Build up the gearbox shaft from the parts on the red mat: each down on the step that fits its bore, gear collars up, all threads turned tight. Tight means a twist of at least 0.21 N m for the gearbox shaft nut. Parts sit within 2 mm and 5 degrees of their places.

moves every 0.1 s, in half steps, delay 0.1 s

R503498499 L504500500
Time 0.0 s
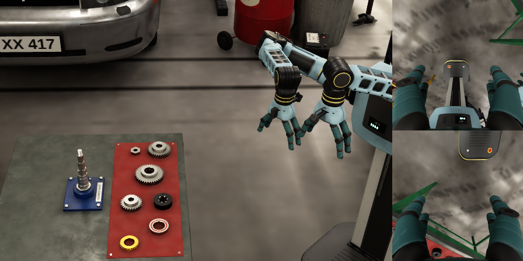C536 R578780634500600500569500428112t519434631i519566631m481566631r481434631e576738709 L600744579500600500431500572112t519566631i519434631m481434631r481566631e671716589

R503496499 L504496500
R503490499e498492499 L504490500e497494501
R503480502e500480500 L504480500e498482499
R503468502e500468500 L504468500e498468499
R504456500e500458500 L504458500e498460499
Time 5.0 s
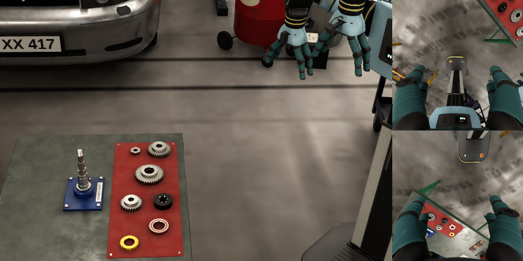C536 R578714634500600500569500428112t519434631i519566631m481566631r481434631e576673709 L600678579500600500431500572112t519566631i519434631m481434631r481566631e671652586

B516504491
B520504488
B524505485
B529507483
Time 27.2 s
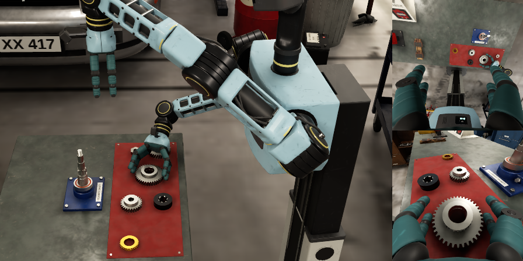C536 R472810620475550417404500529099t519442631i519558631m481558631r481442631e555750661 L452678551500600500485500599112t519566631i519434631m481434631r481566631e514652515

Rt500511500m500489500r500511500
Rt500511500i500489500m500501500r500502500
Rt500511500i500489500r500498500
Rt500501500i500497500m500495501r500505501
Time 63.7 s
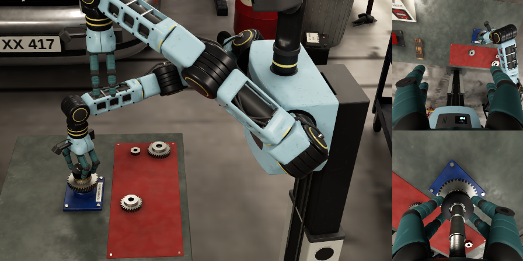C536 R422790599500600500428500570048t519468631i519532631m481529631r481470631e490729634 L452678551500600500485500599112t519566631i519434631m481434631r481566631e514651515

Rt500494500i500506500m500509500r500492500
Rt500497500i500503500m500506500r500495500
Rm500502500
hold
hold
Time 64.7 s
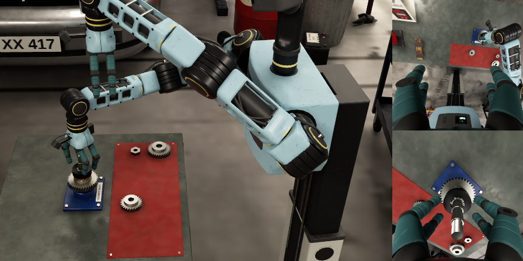C536 R422783599500600500429500570058t519463631i519537631m481537631r481464631e490727636 L452678551500600500485500599112t519566631i519434631m481434631r481566631e514652515

R518382513500490500500m500511500
R537418533501478498500
R555462550501466498500r500497500
R567498564501458498500
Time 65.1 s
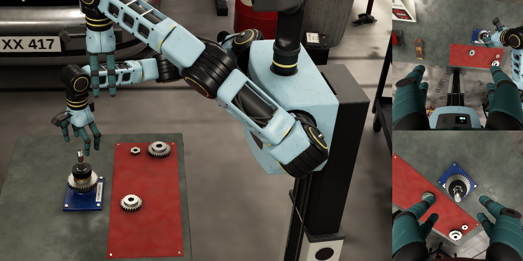C536 R424764601499600500425500566078t519452631i519547631m481547631r481453631e489722642 L452678550500600500485500599112t519566631i519434631m481434631r481566631e514651515

R573518570501454498500
R577534574501452498500
R581546576501452498500
R583556577501452498500e574492588
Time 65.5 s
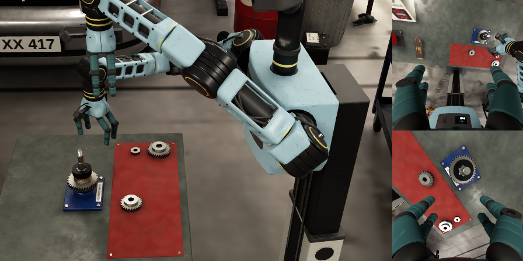C536 R435765612499600500411499545080t519452631i519548631m481548631r481452631e497724656 L452678551500600500485500599112t519566631i519434631m481434631r481566631e514651515

R584562578499454497500
R586566579499454497500
R586568579499454497500
R585568581501452498500
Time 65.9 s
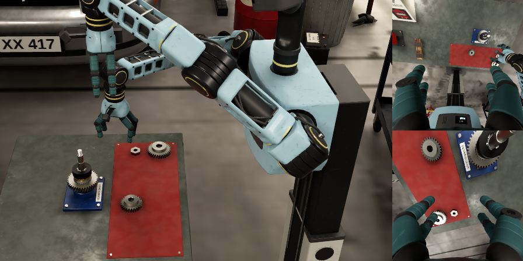C536 R449775625499600500402499520080t519452631i519548631m481548631r481452631e511722671 L452678551500600500485500599112t519566631i519434631m481434631r481566631e514651515

R583568580501452498500
R584568578501454498500
R584566578501454498500
R583564577501456498500
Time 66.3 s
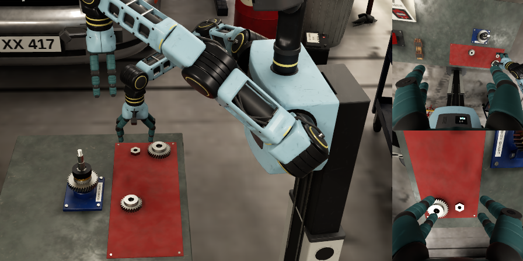C536 R463787639499600500400499492080t519452631i519548631m481548631r481452631e524714682 L452678551500600500485500599112t519566631i519434631m481434631r481566631e514651515

R579562575500458500500
R569552565500464500500
R555540550500472500500
R533522531500482500500
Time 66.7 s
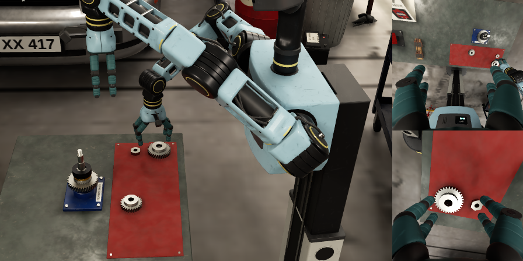C536 R475798652499600500405499468080t519452631i519548631m481548631r481452631e531703686 L452678551500600500485500599112t519566631i519434631m481434631r481566631e514651515

R517510514
R507502504
hold
hold
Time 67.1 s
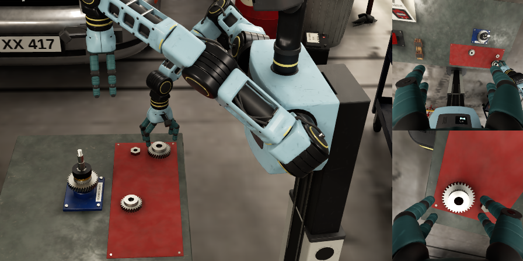C536 R479801656499600500408499461080t519452631i519548631m481548631r481452631e532700687 L452678551500600500485500599112t519566631i519434631m481434631r481566631e514652515

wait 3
R501498498
hold
hold
R501520498
R500540496
R500554496
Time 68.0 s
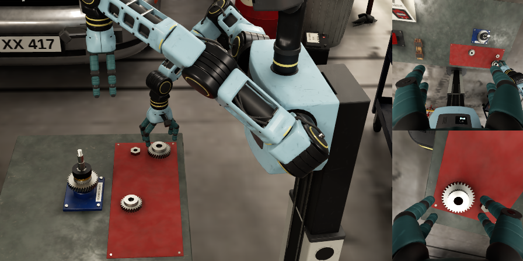C536 R479802656499600500408499461080t519452631i519548631m481548631r481452631e532701687 L452678551500600500485500599112t519566631i519434631m481434631r481566631e514651515

R500554496
R501544498
R504532498
R504518498
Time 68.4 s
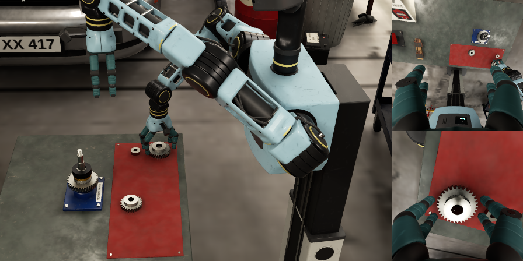C536 R479811655500600500408500461080t519452631i519548631m481548631r481452631e531708685 L452678551500600500485500599112t519566631i519434631m481434631r481566631e514651515

R503508499500500500500
hold
Rt500507500i500494500m500494500r500507500
Rt500514500i500488500m500488500r500513500
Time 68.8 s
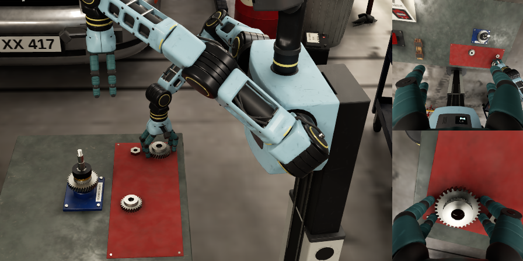C536 R479813655500600500408500461080t519452631i519548631m481548631r481452631e531710685 L452678551500600500485500599112t519566631i519434631m481434631r481566631e514651515

Ri500488500m500488500
Rt500502500i500498500m500499500r500501500
Rt500510499i500485499m500486499r500513499
Rt500519498i500470496m500471496r500528496
Rt499527496i500460491m500461491r500538491
hold
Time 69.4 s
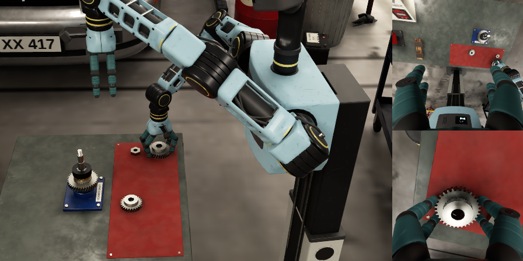C536 R479813655500600500408500461066t519459631i519542631m481541631r481460631e531710685 L452678551500600500485500599112t519566631i519434631m481434631r481566631e514652515

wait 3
R502496497
R501494498
R501490498
R501486498
R504480498
R504474498
hold
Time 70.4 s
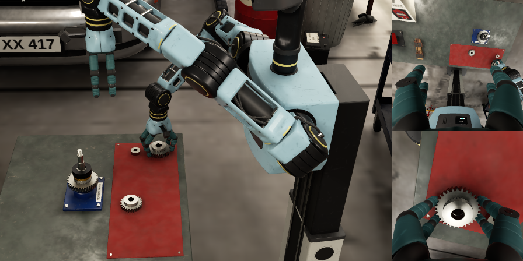C536 R479812655500600500408500461066t519459631i519542631m481541631r481460631e531709685 L452678551500600500485500599112t519566631i519434631m481434631r481566631e514651515

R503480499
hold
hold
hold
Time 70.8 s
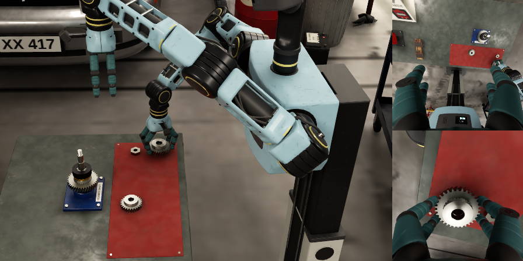C536 R479810655500600500408500461066t519459631i519542631m481541631r481460631e531707686 L452678551500600500485500599112t519566631i519434631m481434631r481566631e514651515

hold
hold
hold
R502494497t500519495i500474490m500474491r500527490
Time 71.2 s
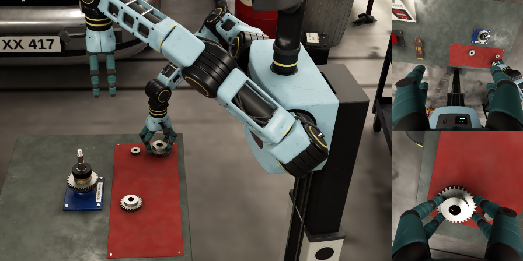C536 R479809655500600500408500461033t519475629i519523629m481523629r481476629e531707686 L452678551500600500485500599112t519566631i519434631m481434631r481566631e514651515

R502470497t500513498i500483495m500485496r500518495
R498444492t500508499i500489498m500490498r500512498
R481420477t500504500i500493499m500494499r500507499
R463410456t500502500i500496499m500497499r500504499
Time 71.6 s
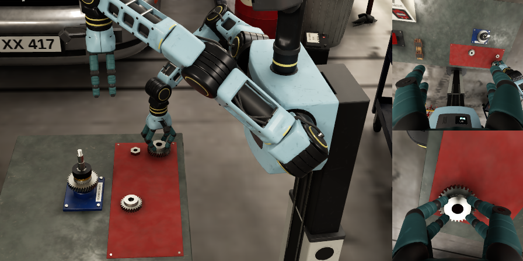C536 R479806655500600500408500461031t519476630i519524630m481523630r481477630e532705686 L452678551500600500485500599112t519566631i519434631m481434631r481566631e514651515

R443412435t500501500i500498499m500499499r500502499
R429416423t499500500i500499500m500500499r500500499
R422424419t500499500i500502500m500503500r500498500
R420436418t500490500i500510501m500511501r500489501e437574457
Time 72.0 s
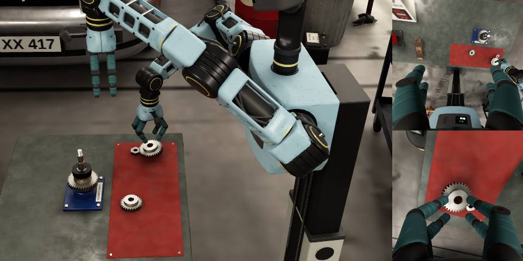C536 R470792646500600500408500461030t519477630i519523630m481523630r481478630e529706685 L452678550500600500485500599112t519566631i519434631m481434631r481566631e514651515

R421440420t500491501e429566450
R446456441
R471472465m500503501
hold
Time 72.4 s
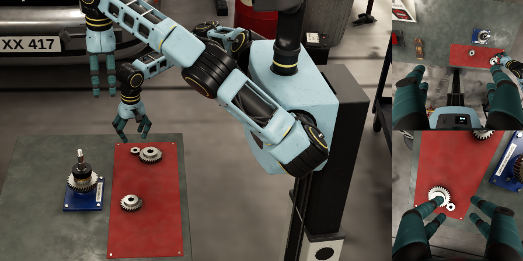C536 R457782634500600499408500461048t519468631i519532631m481532630r481468631e519717678 L452678551500600500485500599112t519566631i519434631m481434631r481566631e514652516

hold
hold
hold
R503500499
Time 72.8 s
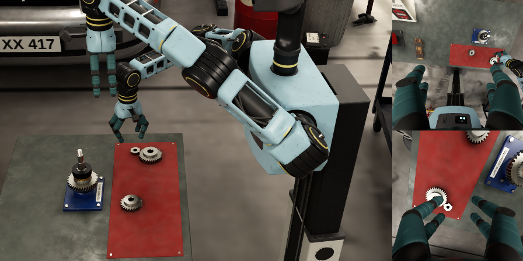C536 R456781632500600500408500461049t519467631i519533631m481533631r481467631e518718677 L452678551500600500485500599112t519566631i519434631m481434631r481566631e514652516

R506504501t500492500i500508500m500508500r500492500
R516516512500496500500t500485500i500515500m500515500r500485500
R532534525500490500500
R546554540500486500500i500510500
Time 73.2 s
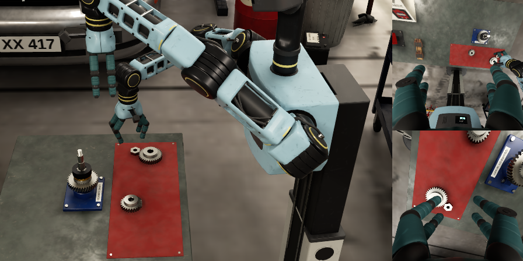C536 R457782633500600500408500460061t519461632i519538631m481538631r481462631e518717678 L452678550500600500485500599112t519566631i519434631m481434631r481566631e514652516

R556568551500482500500
R560574555500482500500r500498500
R559570554502482501500
R550558545502484501500
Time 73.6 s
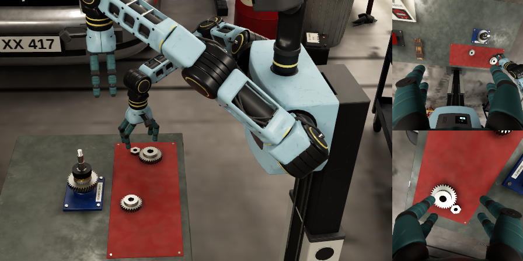C536 R465792641500600499412500452079t519452631i519548631m481547631r481453631e525714682 L452678551500600500485500599112t519566631i519434631m481434631r481566631e514652516

R538542534500488500500
R524524518
hold
hold
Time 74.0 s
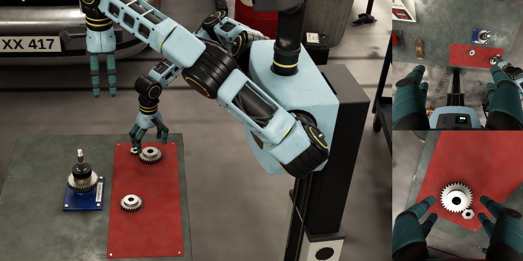C536 R471801647500600500416500445079t519452631i519548631m481547631r481452631e528710684 L452678551500600500485500599112t519566631i519434631m481434631r481566631e514652515

hold
R501520498502500501500
R501540498
R502556497
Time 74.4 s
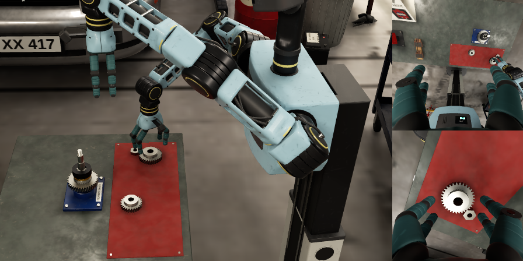C536 R472803648500600500416500445079t519452631i519548631m481548631r481452631e528710684 L452678551500600500485500599112t519566631i519434631m481434631r481566631e514652515

R502556497
R504546498
R503532499
R503516499
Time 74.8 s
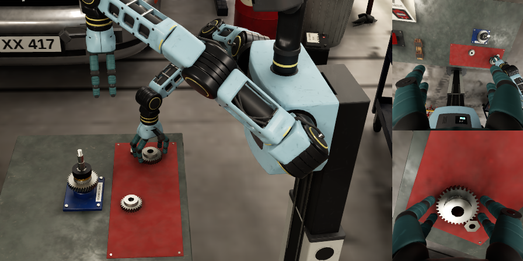C536 R472812648500600500416500445079t519452631i519548631m481548631r481452631e527717682 L452678551500600500485500599112t519566631i519434631m481434631r481566631e514652516

hold
hold
Rt500505500i500494500m500495500r500507500
Rt500511500i500488500m500489500r500513500
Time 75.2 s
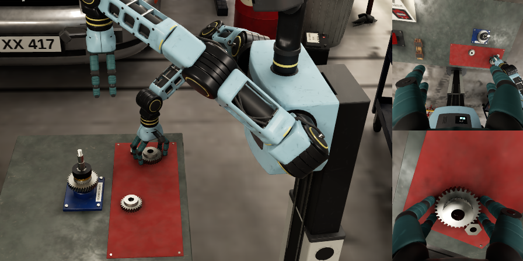C536 R472814648500600500416500445079t519452631i519548631m481547631r481452631e527718682 L452678551500600500485500599112t519566631i519434631m481434631r481566631e514652515

Rt500511500i500488500m500489500
Rt500511500i500501500m500494500r500506500
Rt500507499i500486499m500487499r500513499
Rt500517498i500471496m500472496r500528496
R501500498t500524495i500458490m500460490r500539490
hold
Rt500524496m500462491
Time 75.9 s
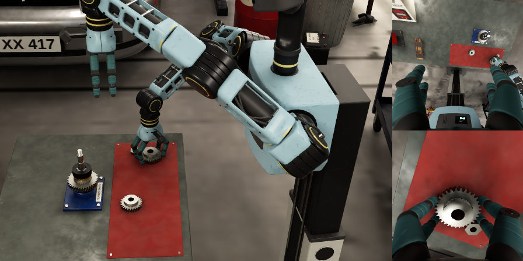C536 R472814648500600500416500445067t519459631i519542631m481541631r481460631e527718682 L452678551500600500485500599112t519566631i519434631m481434631r481566631e514652516

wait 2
R501496498
R501492498
R501488498
R501484498
R502478497
R504478498
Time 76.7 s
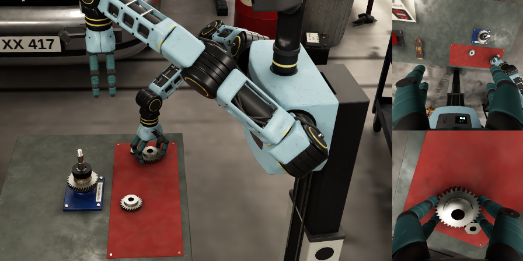C536 R471813648500600500416500445066t519459631i519542631m481541631r481460631e527718682 L452678551500600500485500599112t519566631i519434631m481434631r481566631e514652516

R504482498
R503484499
hold
R501490498
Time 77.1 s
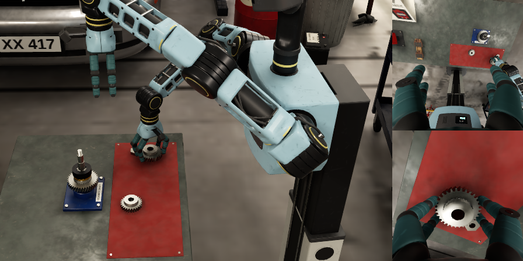C536 R472811648500600500416500445066t519459631i519542631m481541631r481460631e528716682 L452678551500600500485500599112t519566631i519434631m481434631r481566631e514652515

hold
hold
R503466495
R496440491
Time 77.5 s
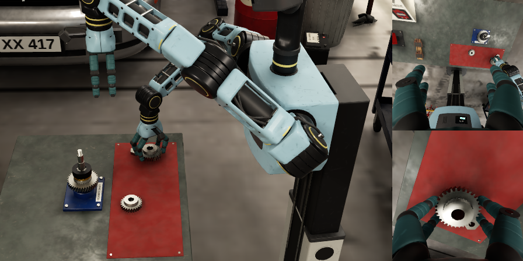C536 R471810648500600500416500445066t519459631i519542631m481541631r481460631e528716682 L452678551500600500485500599112t519566631i519434631m481434631r481566631e514652515

R480416475
R460410457
R442408437
R430410425
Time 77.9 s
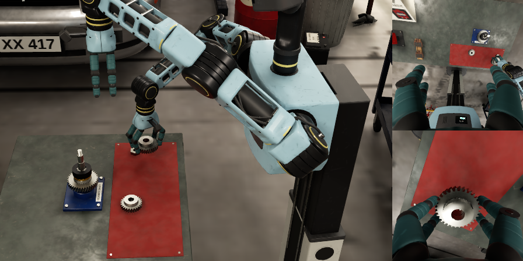C536 R467798643500600500416500445066t519459631i519542631m481541631r481460631e527713683 L452678551500600500485500599112t519566631i519434631m481434631r481566631e514652515

R425414422
R424416420
R424416420
R425416418
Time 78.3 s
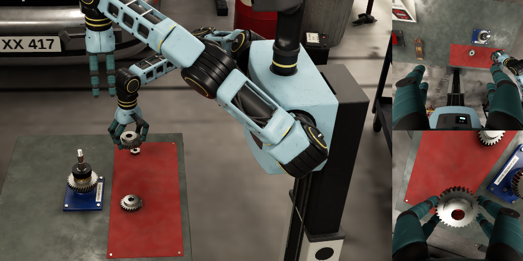C536 R454784631500600500416500445066t519459631i519542631m481541631r481460631e518720677 L452678551500600500485500599112t519566631i519434631m481434631r481566631e514652515

R425416418
R427418419e415502419
R426420421e419490417
R427426422e422482414
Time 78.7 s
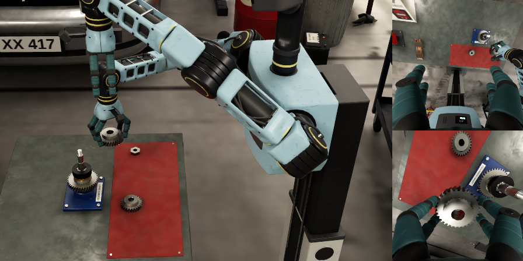C536 R441771618501600500416501445066t519459631i519542631m481541631r481460631e504724664 L452678551500600500485500599112t519566631i519434631m481434631r481566631e514652515

R431436424e431478412
R435450428e438476411
R441470434e449478416
R448490442e460482422
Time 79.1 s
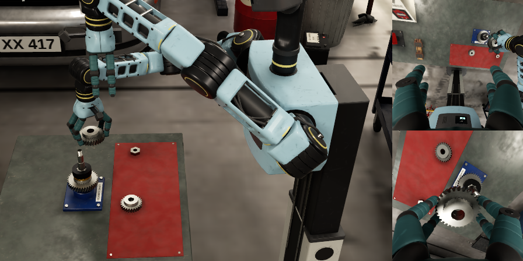C536 R429762605501600500416501445066t519459631i519542631m481541631r481460631e492721650 L452678551500600500485500599112t519566631i519434631m481434631r481566631e514651515

R462512458e474490441
R478530474i501461490m501462491r501538490
R493540489i501461490m501462491r501538490
R501542498i501461490m501462491r501538490
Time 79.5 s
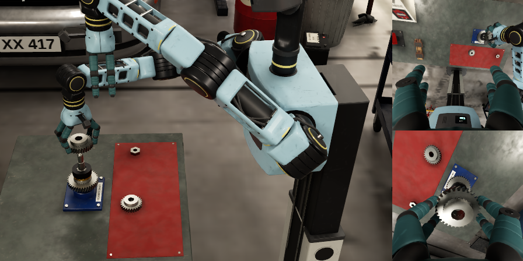C536 R422765599501600500416501445066t519460631i519542631m481541631r481460631e487719639 L452678550500600500485500599112t519566631i519434631m481434631r481566631e514652516

R505544499i501461491m501462491r501538490
R505544499i501461491m501462491r501538490
R504542498i501461491m501462491r501538490
R503536499i501461491m501462491r501538490
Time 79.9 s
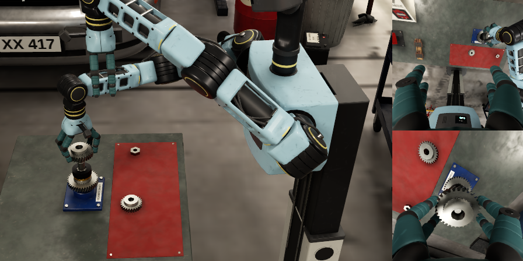C536 R422773599500600500416500445066t519459631i519542631m481541631r481460631e488722638 L452678551500600500485500599112t519566631i519434631m481434631r481566631e514652516

R504522498i501461491m501462491r501538490
R505508499i501461491m501462491r501538490
Ri502461491m502462491r501538490
Ri502461491m502462491r502538490
